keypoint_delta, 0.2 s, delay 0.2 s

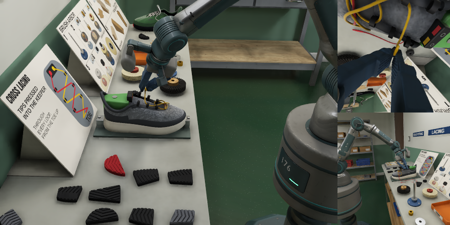R -68 529 976, -32 86 40, -95 -30 -10, 4. Base. Camera 1502, 1 54 84, 100 -2 0

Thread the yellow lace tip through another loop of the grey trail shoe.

R469434503539518472529526465 B500500500
